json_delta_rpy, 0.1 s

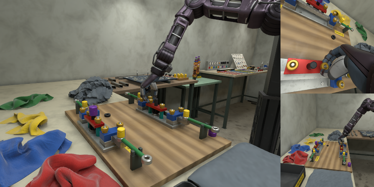R 157 -601 96, -10 19 -98, 47 -86 -21, 15, tips 12 24 104, 20 52 105, 6 52 105, -8 34 52, -18 33 46. Base. Camera 877 -339 319, -89 -39 -25, -41 91 3

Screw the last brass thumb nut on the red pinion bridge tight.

{"arm": {"position": {"x": -0.2, "y": 0.0, "z": 0.3}, "rotation": {"roll": -0.1, "pitch": 0.0, "yaw": -11.0}, "grip": 0.00}}
